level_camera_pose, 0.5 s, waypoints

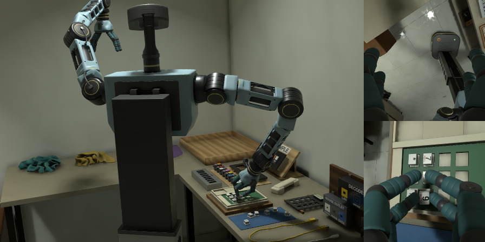R 213 761 1871, -39 81 44, 91 25 34, 3, tips 19 -11 129, 19 8 129, -19 14 130, -19 -14 130. L -369 126 2154, 0 100 0, 98 0 -22, 112, tips 19 66 131, 19 -66 131, -19 -66 131, -19 66 131. Base. Camera 836, -1 22 97, 100 6 0
R553690718461581544591525534003t500500500i500500500m500500500r500500500 L408532788500600500598500478112t500500500i500500500m500500500r500500500 B500500500

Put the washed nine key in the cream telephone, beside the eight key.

R553693718460580545590526534003t500499501i500501501m500496499r500504499 L408531788
